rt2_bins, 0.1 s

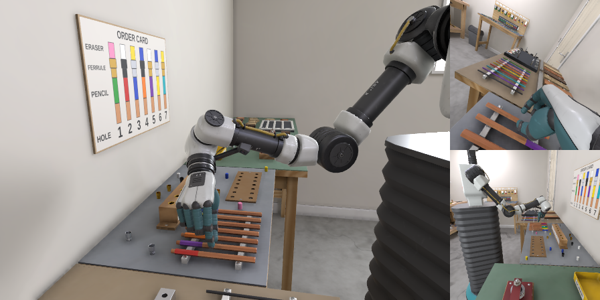R 533 -100 930, -11 27 -96, 37 90 21, 6, tips 15 32 124, 16 62 126, 6 44 75, -10 40 66, -21 39 60. Base. Camera 612 414 1254, -20 -95 -26, -98 21 -1

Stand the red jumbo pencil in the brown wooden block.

0 130 129 122 128 128 128 240 128 128 128 128 128 128 128 128 128 128 128 128 128 128 128 128 128 128
